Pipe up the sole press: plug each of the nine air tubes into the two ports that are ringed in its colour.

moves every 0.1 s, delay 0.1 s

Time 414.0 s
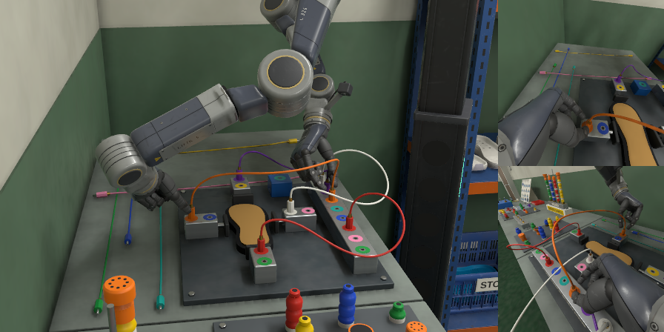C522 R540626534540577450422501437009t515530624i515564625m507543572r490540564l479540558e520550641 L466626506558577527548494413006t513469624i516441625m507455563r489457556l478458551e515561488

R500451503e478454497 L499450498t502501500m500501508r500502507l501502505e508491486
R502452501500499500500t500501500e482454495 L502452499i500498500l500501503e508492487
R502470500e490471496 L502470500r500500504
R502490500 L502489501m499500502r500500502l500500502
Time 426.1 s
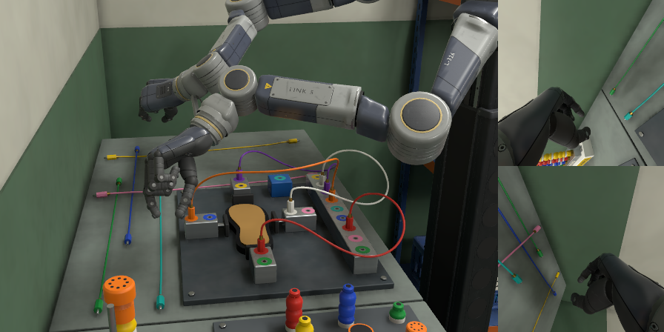C522 R444608579482567572402490485012t515528624i515565625m507544574r490540566l479539560e498550619 L467608458500581441598510514011t515472624i515434625m506457574r490459566l479461560e568575466

R501539500e504517488 L491539493
R502540500e506520488 L497540496
R502539500e506520486 L500540499
R502537501 L501538499
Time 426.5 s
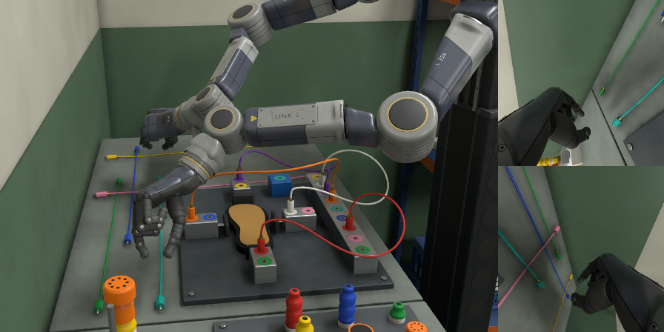C522 R443626579482567572402490485012t515528624i515565625m507544574r490540566l479539560e500558615 L463625455501581441598510515011t515472624i515434625m506457574r490459566l479461560e565576471

R501534500 L501535500
R501529500 L501530500
R501517500 L501516500
L502504501
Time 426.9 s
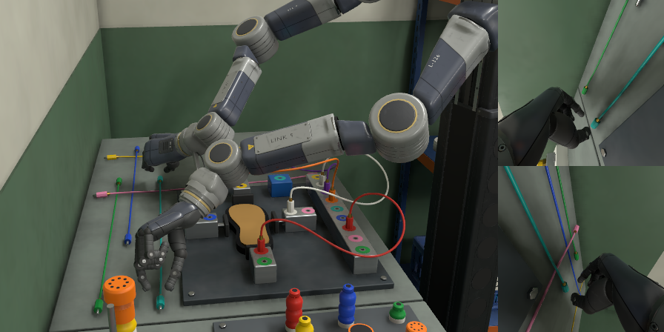C522 R443640579482567572402490484012t515528624i515565625m507544574r490540566l479539560e504565609 L462640455501581441598510515011t515472624i515434625m506457574r490459566l479461560e563578476

L502499501
hold
hold
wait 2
R501498500 L501498501
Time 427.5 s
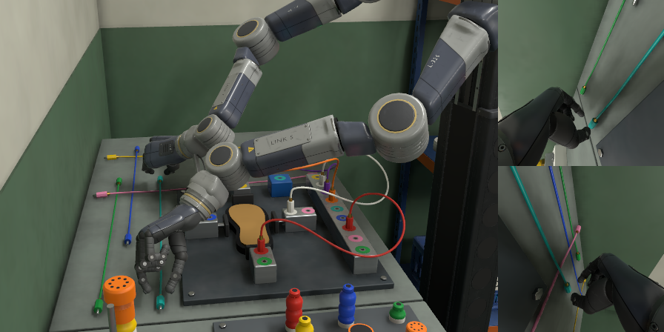C522 R443640579482567572402490484012t515528624i515565625m507544574r490540566l479539560e504566609 L463640455501581441598510515011t515472624i515434625m506457574r490459566l479461560e563578477

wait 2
L501499500
hold
R501505500t500503499i500498499 L502504500t501498500i500503499
R501513500t501513497i502489497m500500498r500500498l500501498 L502512500499501501500t502489497i502512496m500500498r500500498l500500498
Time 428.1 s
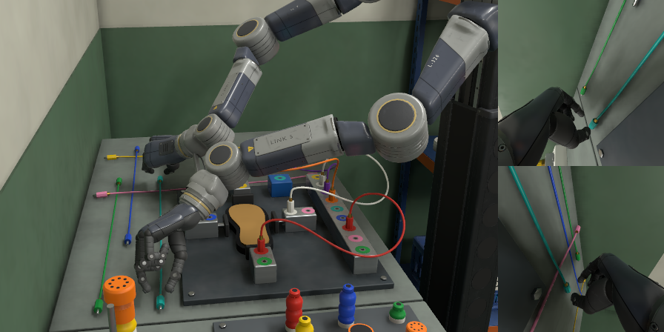C522 R443640579482567572402490484012t515528624i515565625m507544574r490540566l479539560e504566609 L462640455501581441598510515011t515472624i515434625m506457574r490459566l479461560e563578477

R501517500500501501500t500504499i500497499m499500500r499500500l501500500 L502516500t500497499i500504499m500499500r500500499l501500500
R501514500t501512497i502489497m500500498r500500498l500500498 L502514499t501488497i501511497m500500498r500500498l500500499
R501508500t502514495i502487495m500500497r500500497l500500497 L502508500t501487496i502512496m500500497r500500497l500500498
Rt503516494i502484494l501500497 L502504500i502514495l500500497
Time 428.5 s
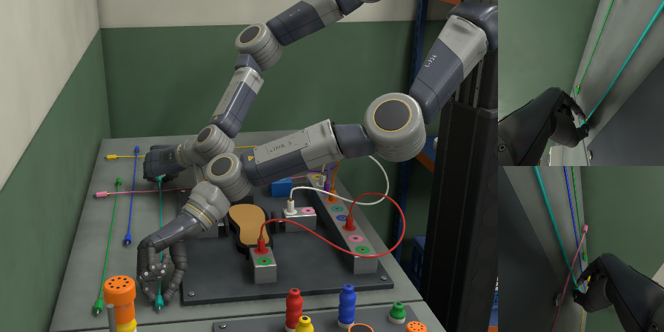C522 R443646579482566573402489485002t514535623i516560624m506544573r490540565l479539559e506569605 L462646455499580440598511514002t514466622i516441624m506456573r490459565l479461559e562578479

Rt504517494i502483494m500500497r500500497l501501497 Lt504484495i503516494m500500497r500500497
Rt504514495i502485495m500500497r500500497l501501498 Lm500500497r500500497l501499498
Rt504511497i502488496m500500497l500501498 Lt504489497i502512496m500500497l501499498
R502503501t505510497m500500497r500501497l500500498 Lt504490497i502511496m500500497r500499497l501499498
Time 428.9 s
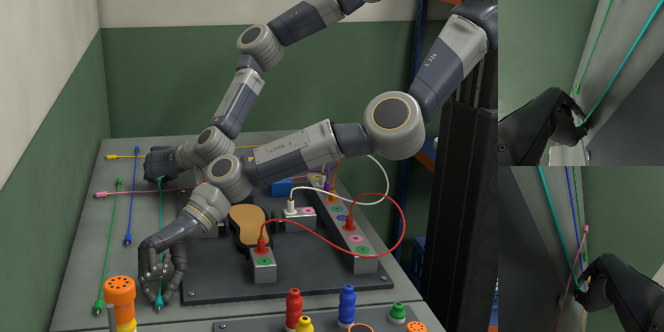C522 R443646579481566572402489485000t513537622i516559624m506544569r490540561l479540555e506570605 L463646455499580440598511514000t514464623i516442624m506457569r490460561l479461556e562578479

Rm500500497l500500498 Lm500500497l500499498
R502502501m500500497r500501497l500501498 Lt504489497i502512496m500500497r500499497l500500498
R501501501m500500497 L502502499l500500498
R501500501 L502501499m500499498r500499498l500499498
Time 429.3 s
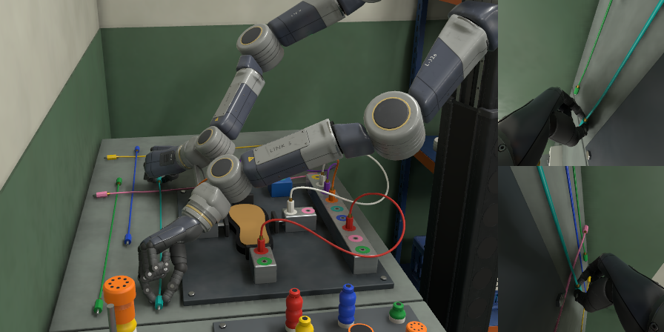C522 R443646579481566572402489485000t514536623i516560624m507544566r490541558l479540552e506570605 L462646455499580440598511514000t514464623i516442624m507456565r490459559l479459553e561578479

R502498501m500501498r499501499l500501499 L502500499
R502494500e497495501 L502495500
R501489499t503512496i502487496r500501499e495492501 L502490501m500499499r500499499
R501483497t501507498i501493498r500502499 L501483502t503486496i502513496
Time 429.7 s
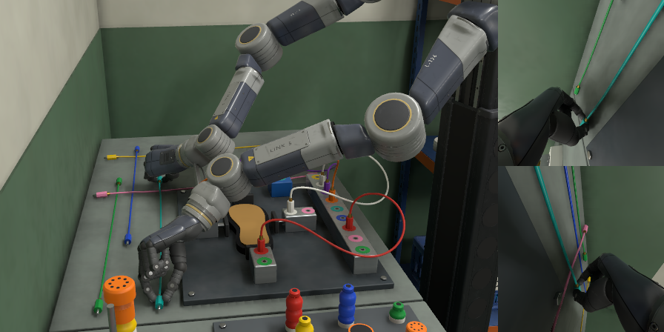C522 R443645579482567572402489485001t516536623i516559624m507545563r490542556l478542551e505569606 L463645455499580440598511514001t515465623i516442624m507455563r490458557l478458551e562578479

R502478497t500505499i500495499 L501478504
R502481498i501495499 L502481504e500495493
R502491499t500506498 L502490502t502485495i502515495
Rt500507498i501493498
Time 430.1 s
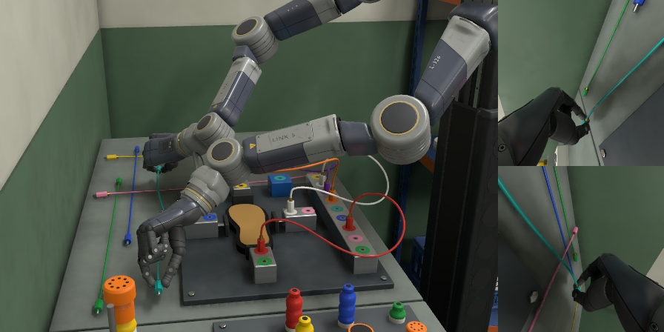C522 R444638578482567572402489485002t516535624i516559625m507545563r490543556l478542551e503565608 L462637456499580440598511514001t516464624i516442625m507455562r490457556l478458551e564578475

R500499500
hold
R501500501i501492497 L501501501t502484494i503516493
R501508502t501508498 L501508499t502483494i503517493
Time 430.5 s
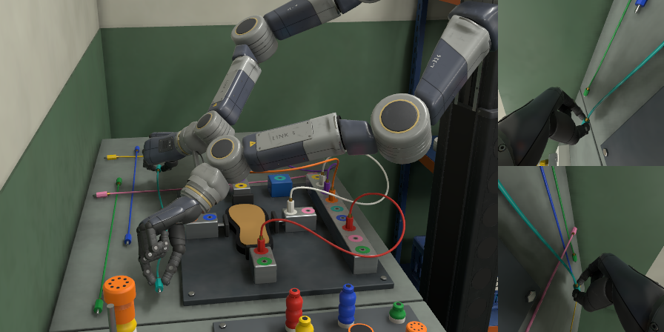C522 R443637577482567572402489485002t516535623i516559625m507545563r490543556l478542551e503565608 L462637456500580440598511514001t516464624i516443625m507455562r490457556l478458551e564578475

R501516504 L502517498501500499500t502482493i503518492
R501518503 L502519498i503518493
R501515501 L501515499
R501509500 L501508500
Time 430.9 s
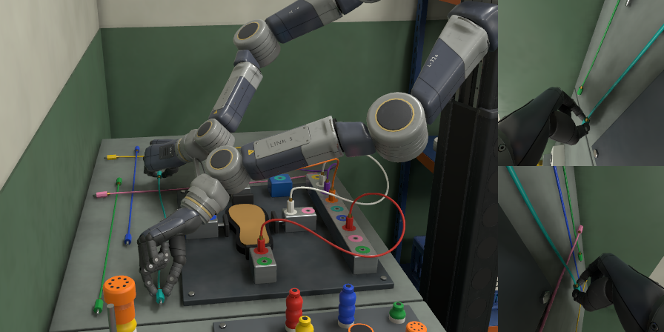C522 R443643579482566572402489485002t516535624i516559624m507545563r490543556l478542551e505568607 L463643456500581441599510514001t516464624i516443625m507455562r490457556l478458551e562578477

R501502500500500500500
hold
L502501500
Rt500506498i501494498 Lt502487496i502514495
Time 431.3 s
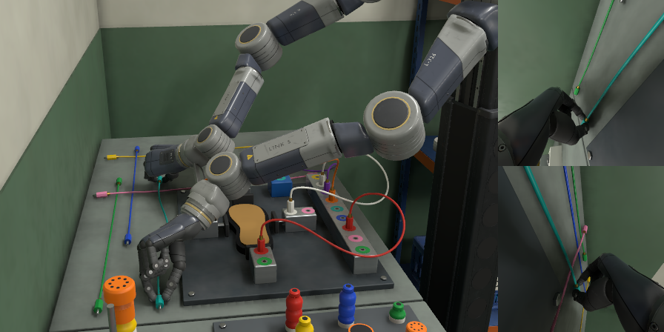C522 R443645579482566573402489485002t516535624i516559624m507545563r490543556l478542551e505569605 L462645455500581441599510514000t515464624i516443625m507455562r490457556l478458551e562578479

Rt500502499i500498499 Lt501495499i501505499
Rt500499500i500501500 Lt500501500i500499500
Rt500498500i500502500 Lt500502500i500498500
Rt500497500i500503500 Lt501503500i500497500
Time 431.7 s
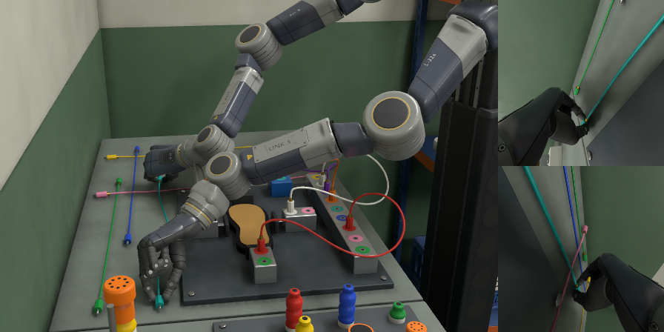C522 R443645579482566572402489485003t516534624i516560624m507545563r490543556l478542551e505569605 L462645456500581441599510514002t515465624i516441626m507455562r490457556l478458551e562578479

Rt500496500i500504500 Lt501504500i500496500
Rt500496500m500500501r500499501l500500501 Lt501507500i499493499m500501505r500501502l500501504
Ri500501500 Lt501509501i499495500m500501504r500502506l500501503
Lt501509501m500501508r500501504l501502506
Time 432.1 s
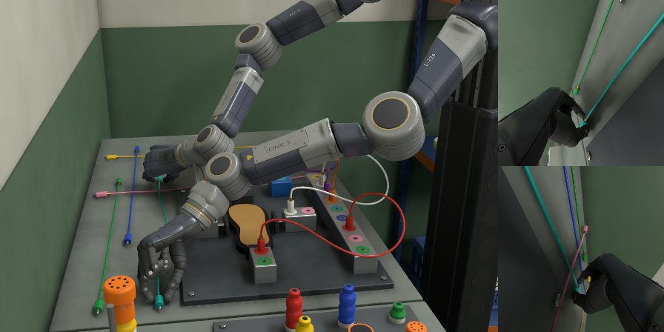C522 R443645578482566572402489485009t515530624i516564624m507545563r490543556l478542551e505569605 L462645456500581441599510514007t514468623i516437625m507455563r490457556l478459552e562578479

Lt502508501m500500504r500501503l500501503
Rm500499501r500500501l500499501 Lm500499504r500500502l500500503
Rt500499500i499501500m500500502r500500502 Lm500500502l500500502
R501498500m500500502 L502499500t503504501m499500502r500500502
